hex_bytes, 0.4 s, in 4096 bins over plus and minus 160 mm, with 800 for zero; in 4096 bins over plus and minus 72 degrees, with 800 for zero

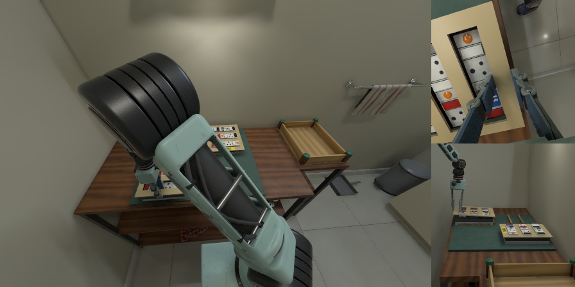R -253 607 317, 1 100 -5, 8 -5 -100, 30. Base. Camera 710, 0 70 71, 100 0 0

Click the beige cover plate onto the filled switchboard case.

7F97F581C80B80180EDF1800800800
